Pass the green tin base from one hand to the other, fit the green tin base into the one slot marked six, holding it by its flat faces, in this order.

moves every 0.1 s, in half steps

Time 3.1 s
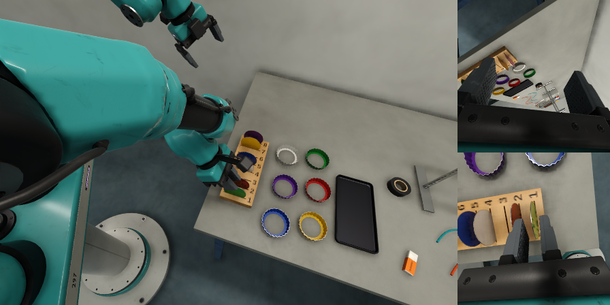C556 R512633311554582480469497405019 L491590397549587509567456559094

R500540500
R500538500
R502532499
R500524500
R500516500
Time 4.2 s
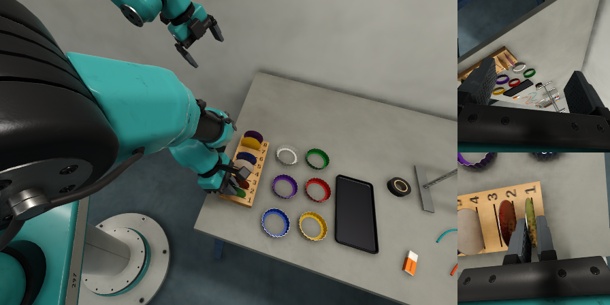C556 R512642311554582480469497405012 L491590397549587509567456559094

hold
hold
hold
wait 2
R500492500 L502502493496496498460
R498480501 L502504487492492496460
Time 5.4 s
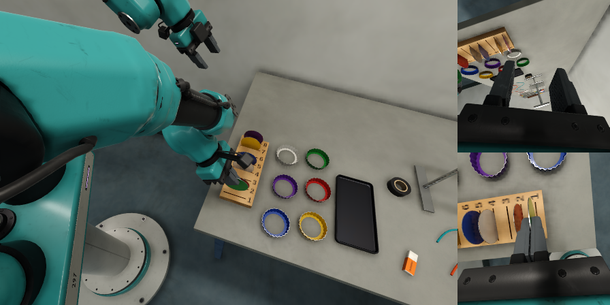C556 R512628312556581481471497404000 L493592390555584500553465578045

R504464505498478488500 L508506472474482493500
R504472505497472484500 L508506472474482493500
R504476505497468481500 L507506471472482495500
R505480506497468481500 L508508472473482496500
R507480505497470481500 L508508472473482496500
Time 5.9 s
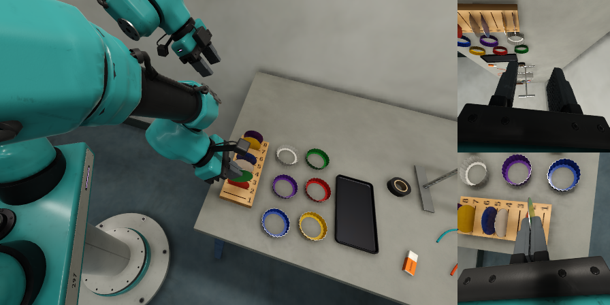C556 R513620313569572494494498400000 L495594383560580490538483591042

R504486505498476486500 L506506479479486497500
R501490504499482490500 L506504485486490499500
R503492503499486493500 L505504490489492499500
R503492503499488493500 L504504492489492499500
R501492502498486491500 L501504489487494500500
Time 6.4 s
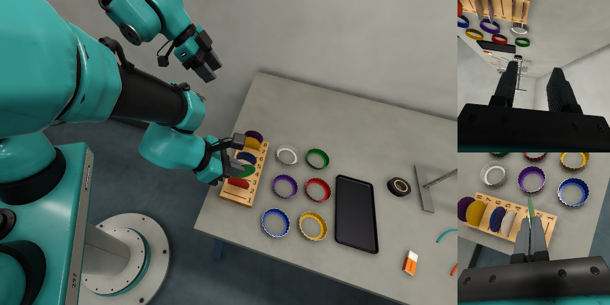C556 R514617314576564508514496401000 L497595378563576484526499596042

R503490503498484488500 L504504483484492500500
R504488505498480488500 L506504482480490501500
R505486506500478487500 L506504479477490501500
R507484505499474483500 L506504476474488501500
R508484506497468481500 L508506472470486502500
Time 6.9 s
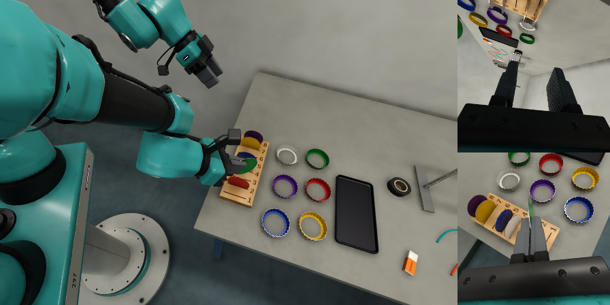C556 R516613315581554523533492406000 L498596373565572476517517597042

R506484508497468481500 L510506471469486503500
R506484508497468481500 L511508473469484503500
R508486509497468481500 L511506473468484506500
R508488509497468481500 L510506471468486506500
R508488509497466481500 L509508474468486506500
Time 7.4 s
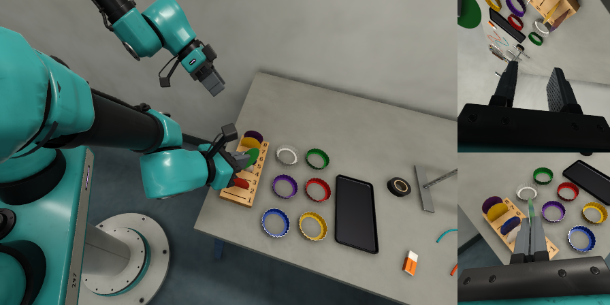C556 R518610318578542547558482420000 L501598365566566465502546589042

R509488508499468480500 L509506474468488506500
R509490508499468480500 L511504473467488507500
R508492509497468481500 L511506473465488508500
R506494508497468481500 L511506473468488509500
R506494508497466481500 L509504474468488511500
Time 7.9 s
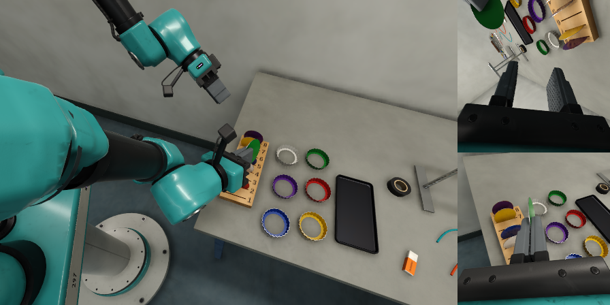C556 R520607320567530568574468441000 L504600358567558453488570570042

R508496506497466481500 L511504473468490511500
R506496508499468480500 L511506475468490511500
R505498506499468480500 L512506474466490513500
R504498505497468481500 L512506474466490513500
R507500505497466481500 L512506474466492513500
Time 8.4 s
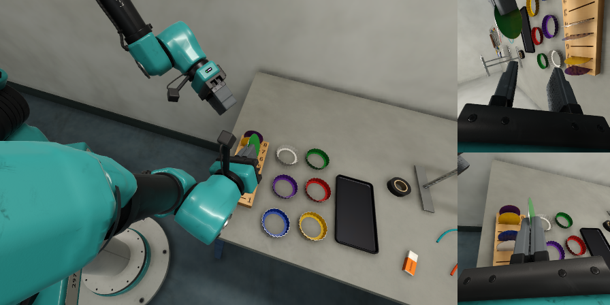C556 R521606322547522585582453467000 L507601351565549443473586543042

R504500505497466481500 L511506473466492516500
R504500505497466481500 L512506474466492516500
R503498503497468481500 L511504475468494514500
R503500503497468481500 L513506476467494517500
R503500503499466480500 L513504476467494517500
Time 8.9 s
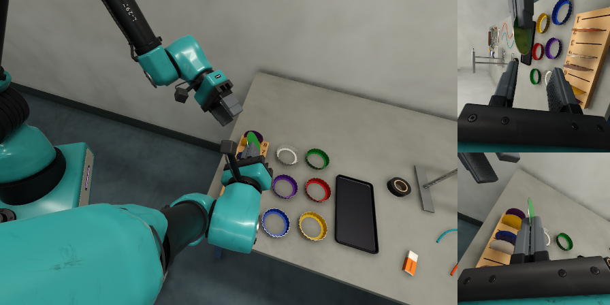C556 R522606323522518596578438493000 L510602343563539433458590512042

R501502502500466482500 L513506476467496517500
R498500501499468483500 L512506477469496519500
R498500501497468481500 L515506477467496520500
R498500501499470483500 L513502478470498517500
R500502500498476486500 L510504484478498514500
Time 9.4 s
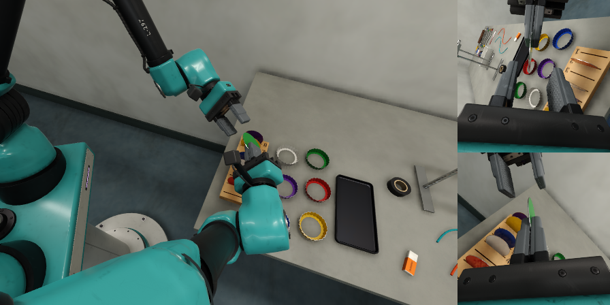C556 R522606324496518598565426517000 L514604337560528425443580485042

R500500500498484491500 L507502489484498509500
hold
R500500500502498499500
L500500500500500500500
L500500500
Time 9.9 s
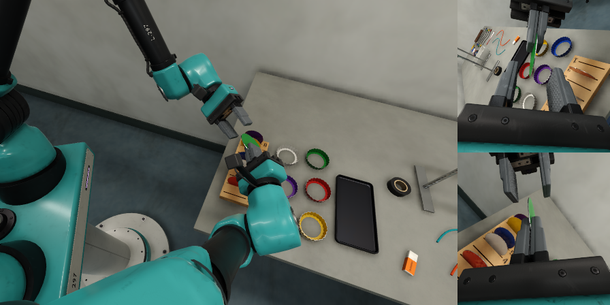C556 R522606324489519598560423521000 L515604336559525423440577478042

L502500499500500500480
L505500493
L508500485
L513500478
L516502473
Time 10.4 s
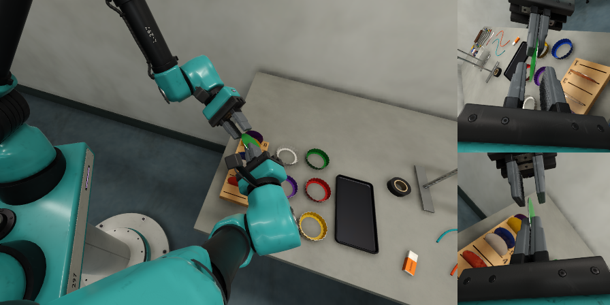C556 R522606324489519598560423521000 L516604333559525423440577478022

L515502477
L510502487
L503502495
hold
hold
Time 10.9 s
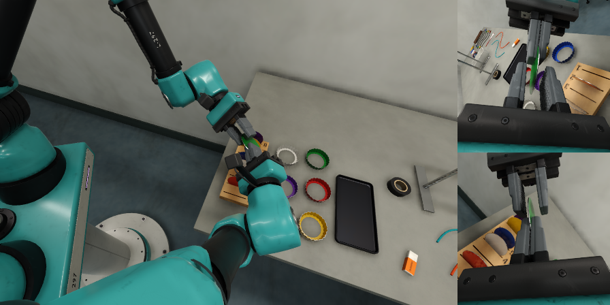C556 R522606324489519598560423521000 L519605329559525423440577478022

L500498500500500500478
hold
L500500500
hold
hold
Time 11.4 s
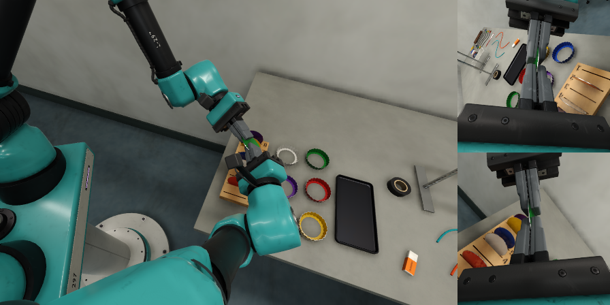C556 R522606324489519598561423521000 L519605329559525423440577478001

hold
hold
hold
R500500500500500500517
hold
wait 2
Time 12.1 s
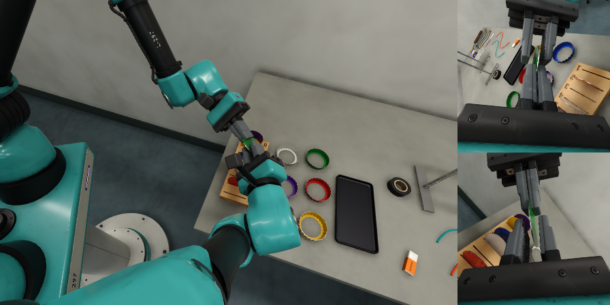C556 R522606324489519598561423521017 L519605329559525423440577478000

R500500497500500500528
R501498492
R501496483
R504494468 L501502502501496504500
R504490452 L502504506504492507500
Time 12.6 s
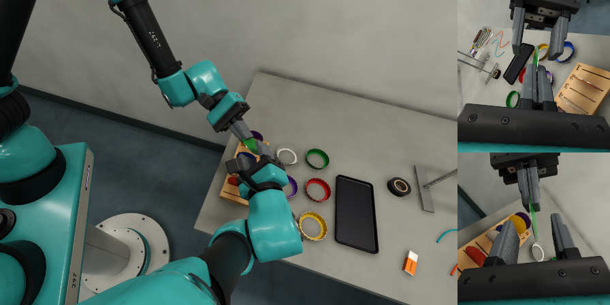C556 R522606320489519598561423521045 L519605330560526424439576478000

R505482438 L503504510509488514500
R507478431 L507508515513484518500
R509478427 L509510516514478520500
R507480431 L508510519514474520500
R505484446 L510510521515472518500
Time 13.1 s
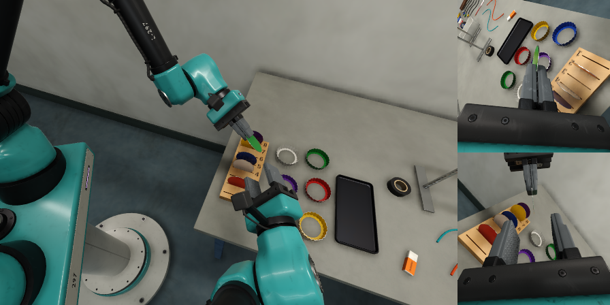C556 R524600302490519598561423521045 L521607334566543439432568474000

R504488468 L510512521514470517500
R503494485 L510512521513468515500
R502498493 L510510521512466511500
L507510518510468505500
L507510515507470505500
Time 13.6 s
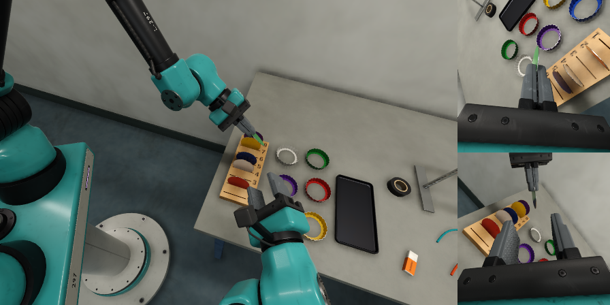C556 R525599297489519598561423521045 L523609339574556462433564462000

L507510515505470503500
L506510513505470503500
L504510515502470506500
L504510515501468507500
L503510513498468510500
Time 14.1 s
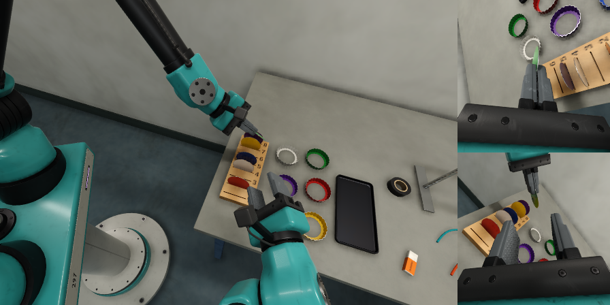C556 R525599297489519598561423521045 L525612343579560488445562445000

L502512512495470512500
L502514512494470515500
L501514507491472518500
L500514506487472519500
L498514507484474521500
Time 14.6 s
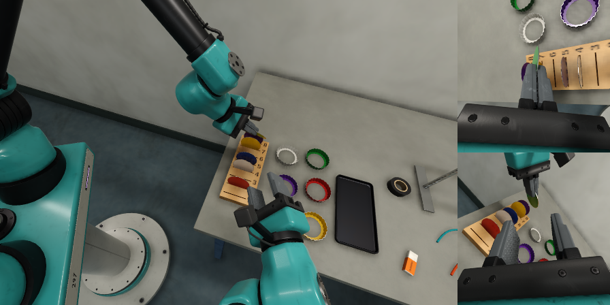C556 R525599297489519598561423521045 L525616346571571505455550427000

L498516507480478522500
L498516504477480522500
L497516500474482519500
L497514500470484517500
L497514500469486516500
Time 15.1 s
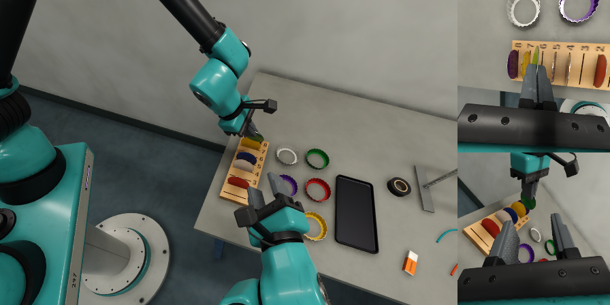C556 R525599297489519598561423521045 L525619346556583501462527412000

L499512498471488512500
L499512498474492509500
L497508500481494505500
L497506500487496503500
hold
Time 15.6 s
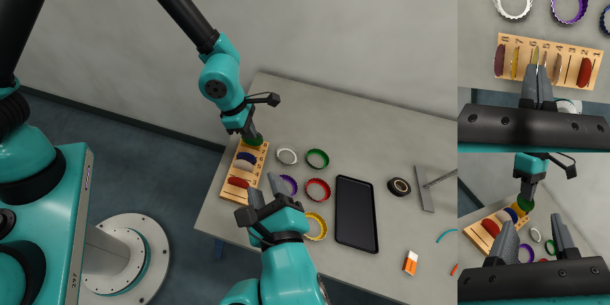C556 R525599297489519598561423521045 L525622346549586486468502405000

hold
hold
hold
L500506500
L501516502
L501530502
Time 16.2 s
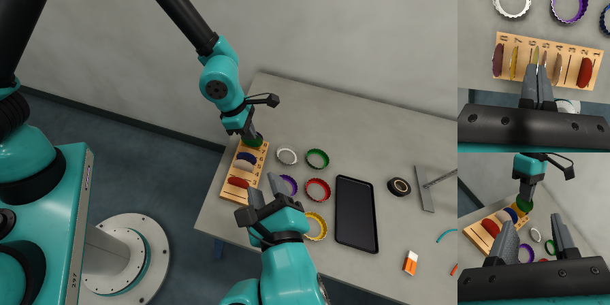C556 R525599297489519598561423521045 L525623346549586485469502405000

L501538502498500501500
L501544502
L501542502497498500500
L501534502
L500522503
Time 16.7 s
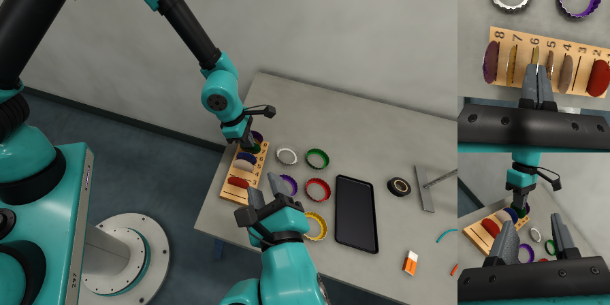C556 R525599297489519598561423521045 L525634346549586484469500405000

L500514500
L500506500
hold
L500500500
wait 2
L500502500
